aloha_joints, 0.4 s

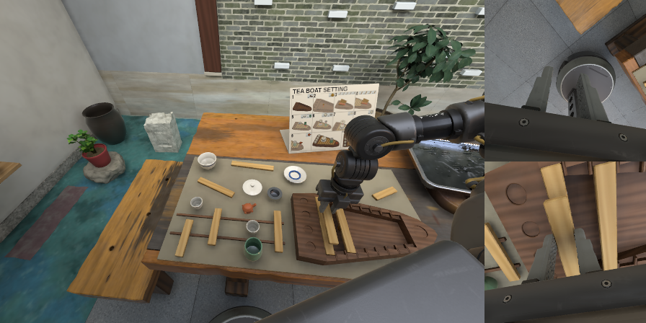R joints 101 65 -122 134 -70 -11 -1, 344 -390 102, 0 1 -100, -40 -92 -1, 25. L joints 136 63 -132 125 -79 16 -20, 400 430 260, 0 0 -100, 24 -97 1, 32. Torso joints 744. Base. Head -19 46. Camera 126 -26 661, 65 -22 -72, -32 -95 0
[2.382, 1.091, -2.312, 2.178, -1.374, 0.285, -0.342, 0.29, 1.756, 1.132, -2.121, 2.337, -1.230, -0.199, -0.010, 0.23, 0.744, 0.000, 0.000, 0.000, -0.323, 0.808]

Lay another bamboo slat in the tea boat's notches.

[2.382, 1.091, -2.312, 2.178, -1.374, 0.285, -0.342, 0.29, 1.774, 1.459, -2.113, 2.232, -1.284, -0.185, -0.417, 0.14, 0.744, 0.000, 0.000, 0.000, -0.324, 0.808]
